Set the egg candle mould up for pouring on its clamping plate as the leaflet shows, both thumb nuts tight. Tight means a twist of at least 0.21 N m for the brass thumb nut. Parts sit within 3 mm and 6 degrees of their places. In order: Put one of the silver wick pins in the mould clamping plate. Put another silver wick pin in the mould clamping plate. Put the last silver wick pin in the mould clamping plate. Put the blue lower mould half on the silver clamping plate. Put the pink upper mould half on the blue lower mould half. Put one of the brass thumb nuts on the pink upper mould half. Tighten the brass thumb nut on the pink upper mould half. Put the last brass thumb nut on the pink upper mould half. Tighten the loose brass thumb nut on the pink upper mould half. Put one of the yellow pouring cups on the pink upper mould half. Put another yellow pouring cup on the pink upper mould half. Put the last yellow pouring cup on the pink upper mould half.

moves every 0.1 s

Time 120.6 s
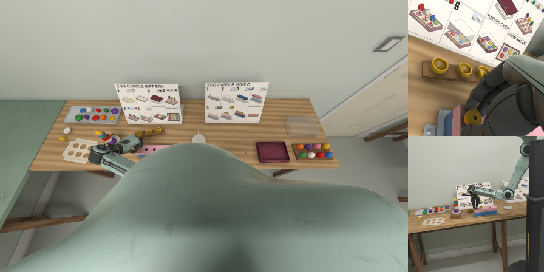C564 R391698328500600500537500593023t519534649i531575650m508576650r486552567e462651262

R501500500500461500500t500495500i500506500m500507500r500499502
R501500500500462501500t500494500i500506500m500507500r500498506
R501500500500464501500t500496500i500505500m500505500
R500500500501466501500r500499506
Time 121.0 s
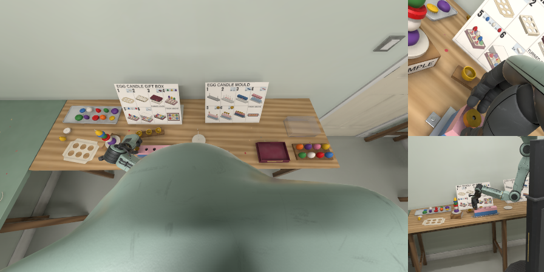C564 R391698328501600499480501598035t519529649i530582650m508583650r487550572e475656258

R500500500501468501500r500499506
R500500500500470501500i500501500r500499506
R500499500500470501500
R501500500500470501500r500499502
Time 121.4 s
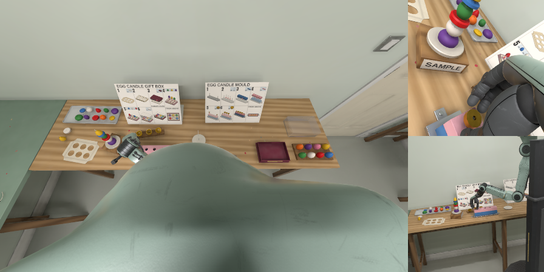C564 R391698328501600500437500578035t519529649i530583650m508583650r487549579e481657257

R500500501500471501500
R500500501499471501500
R500499501499471500500
R500499501500470500500
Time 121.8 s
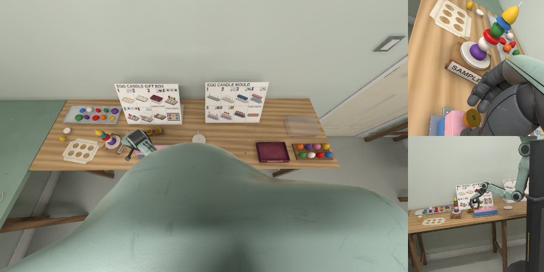C564 R391698328500600500409500542036t519529649i530583650m508583650r487548579e481657261

R500500500500469500500
R500500500499468500500
R500500500499466500500
R500500501499463500500
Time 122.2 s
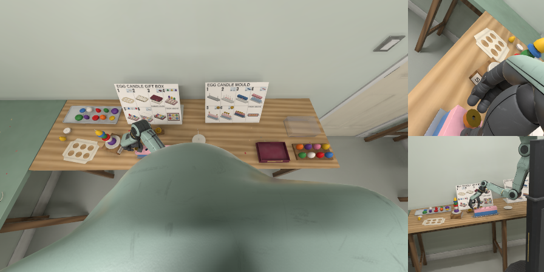C564 R391698328500600501400500493036t519529649i530583650m508583650r487548579e476654270

R500500501499462500500t501502500i500499500m500499500
R500500501499460499500t501505500i500495500m500495500
R500500500499457499500t501506500
R500499500499460499500t500505500i500495500m500495500
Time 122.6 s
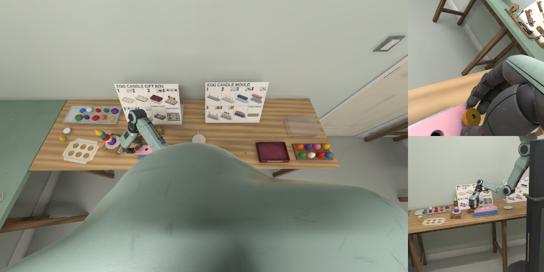C564 R391698328499600501423500437028t520533649i530579650m508580650r487548579e465647284

R500499500499471499500t500505500i500495500m500495500
R500499499499482499500t500499500i500495500m500495500
R501499499i500494500m500495500
R500499500500502500500i500499500m500494500
